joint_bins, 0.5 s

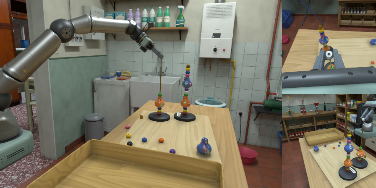R joints 46 40 21 52 -55 61 -118, 574 -540 362, 13 -75 -64, -99 -17 0, 21. Torso joints 508. Camera -515 -803 406, 92 32 -22, 33 -94 2

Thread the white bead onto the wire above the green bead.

128 127 120 156 121 109 150 0 128
